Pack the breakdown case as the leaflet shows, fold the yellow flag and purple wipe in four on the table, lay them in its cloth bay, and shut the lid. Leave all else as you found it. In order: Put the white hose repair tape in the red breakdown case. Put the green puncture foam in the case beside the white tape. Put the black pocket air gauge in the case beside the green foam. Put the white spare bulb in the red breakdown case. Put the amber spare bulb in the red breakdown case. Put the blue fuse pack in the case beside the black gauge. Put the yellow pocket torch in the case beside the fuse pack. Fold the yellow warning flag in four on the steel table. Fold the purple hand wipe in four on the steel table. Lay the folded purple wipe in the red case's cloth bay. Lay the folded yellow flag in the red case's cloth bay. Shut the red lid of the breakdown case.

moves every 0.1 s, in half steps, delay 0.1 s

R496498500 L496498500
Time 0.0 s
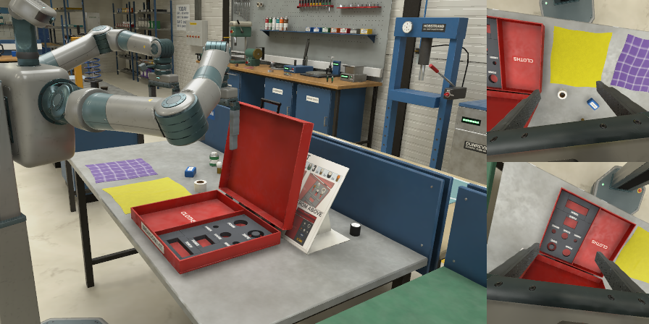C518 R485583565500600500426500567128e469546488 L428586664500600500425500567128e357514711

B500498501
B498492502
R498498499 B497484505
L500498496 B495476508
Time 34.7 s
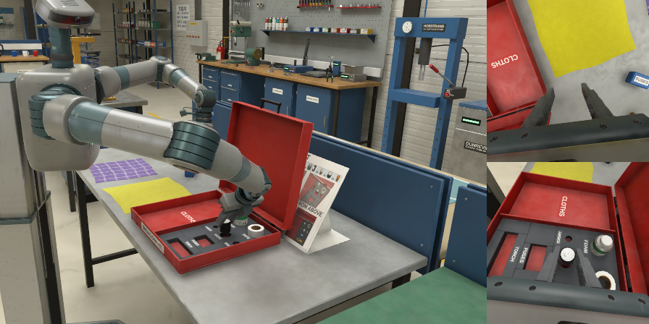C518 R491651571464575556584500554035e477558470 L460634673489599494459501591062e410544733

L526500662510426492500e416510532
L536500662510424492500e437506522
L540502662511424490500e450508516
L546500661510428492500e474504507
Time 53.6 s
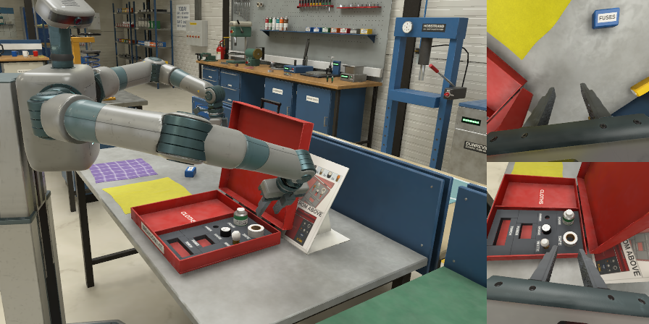C518 R524631549475575561592500538047e474552464 L483633696509600499503501600058e403546737

L674498550509444470500
L678498536509438470500
L679502527509436470500
L675508522509436470500e623520416
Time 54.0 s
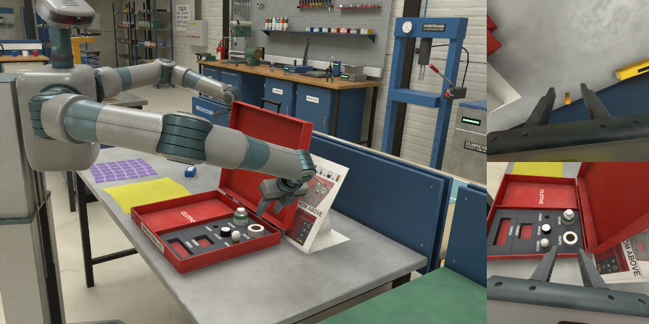C518 R525631549475576560592500538047e474552464 L511634706523597508472498596058e415546731

L641532515508448476500e606528420
L596554508505468484500
L549554500504484490500
L521534497501494494500
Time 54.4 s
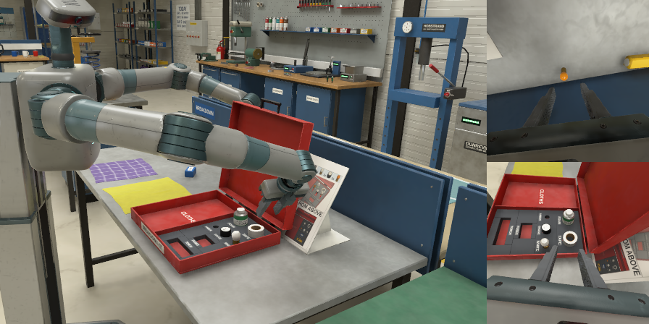C518 R525632549475575561592500538047e474551464 L533640710529594519447499585058e432550719

hold
hold
L499498497
R498498499
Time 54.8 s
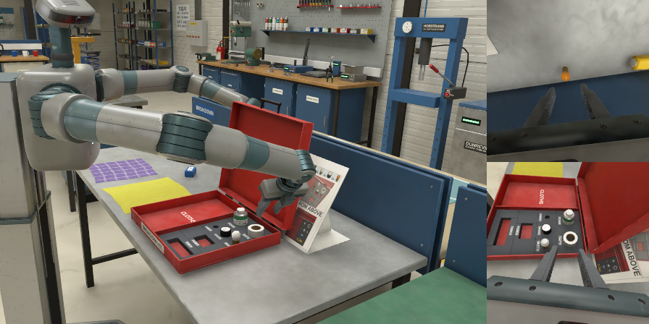C518 R524631549475575561592500538047e474551464 L534643710531593520446500584058e434553717

L499508497500500500497
L500534496
L499556494
L500564496501500498497
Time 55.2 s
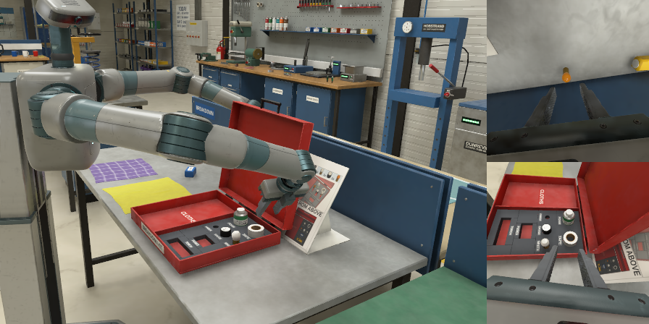C518 R524631549475575561592500538047e474551464 L535646709531593520446500584055e435554716

L499558497
L499552497499500497497
L497544498
L496528500500500500497
